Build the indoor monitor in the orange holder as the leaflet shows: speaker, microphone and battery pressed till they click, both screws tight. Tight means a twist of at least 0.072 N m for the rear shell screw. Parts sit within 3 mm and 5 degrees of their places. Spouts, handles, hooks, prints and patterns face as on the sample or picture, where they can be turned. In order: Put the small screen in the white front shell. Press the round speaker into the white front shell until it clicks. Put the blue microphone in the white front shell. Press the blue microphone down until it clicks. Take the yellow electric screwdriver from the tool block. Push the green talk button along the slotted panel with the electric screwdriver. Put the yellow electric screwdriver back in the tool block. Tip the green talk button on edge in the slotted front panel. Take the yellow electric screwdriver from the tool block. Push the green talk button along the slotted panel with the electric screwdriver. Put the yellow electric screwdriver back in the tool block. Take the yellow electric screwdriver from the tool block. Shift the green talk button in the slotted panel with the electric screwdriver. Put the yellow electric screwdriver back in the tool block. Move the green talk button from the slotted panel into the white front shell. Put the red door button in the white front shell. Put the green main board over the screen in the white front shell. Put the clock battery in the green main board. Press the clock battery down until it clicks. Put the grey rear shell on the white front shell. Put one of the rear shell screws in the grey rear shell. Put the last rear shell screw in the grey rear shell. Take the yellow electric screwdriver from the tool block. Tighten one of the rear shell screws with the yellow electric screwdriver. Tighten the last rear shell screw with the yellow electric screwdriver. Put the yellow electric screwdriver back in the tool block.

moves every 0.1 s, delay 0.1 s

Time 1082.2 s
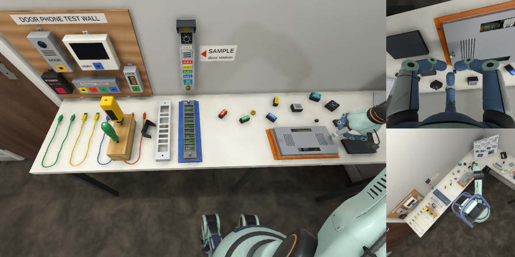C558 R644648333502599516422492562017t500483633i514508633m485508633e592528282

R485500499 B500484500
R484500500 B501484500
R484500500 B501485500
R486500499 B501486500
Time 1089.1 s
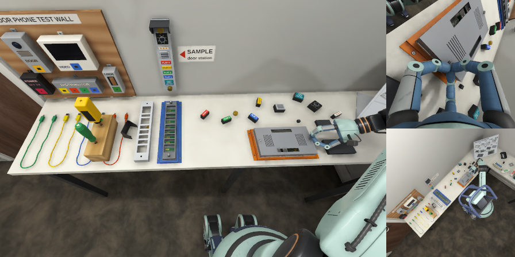C558 R624660335425565506475462589002t500491632i508505633m493504632e615564292

R500498500
R499497500i496497497
R498496500
R498496500
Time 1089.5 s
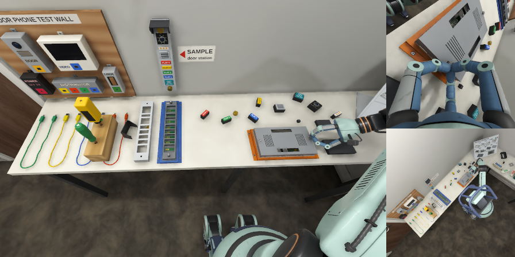C558 R623658335425565506475462589002t500491632i508505633m493504632e615563292

R498496500
hold
R499499500
hold
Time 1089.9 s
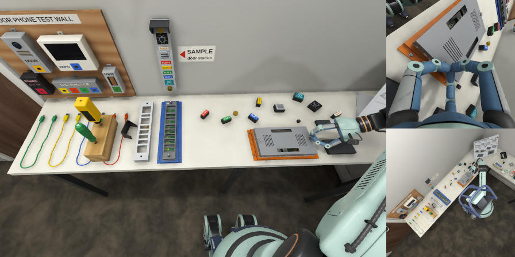C558 R623657335425565506475462589002t500491632i508505633m493504632e614562292

hold
hold
R500500500500500496500
R500499499500500491500
R499498499499500487500
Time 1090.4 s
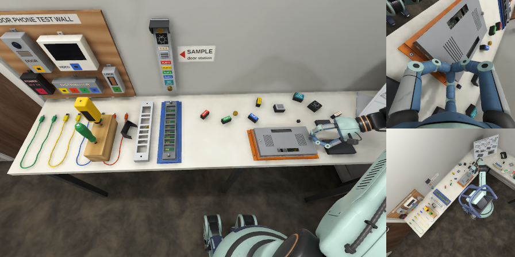C558 R623657335429570506472464589002t500491632i508505633m493504632e612558291

R499497499499500485500
R499497500499500485500
R499498500499500485500
R499498500499500484500
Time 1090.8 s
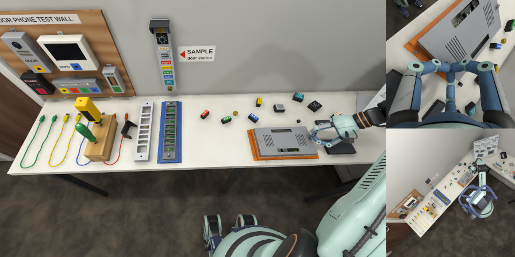C558 R623657334446584505465472590002t500491632i508505633m493504632e605547291

R499498499499500484500
R499498499498500484500
R499499500498500485500t500503498i496496497m503499499
R499499500499500485500
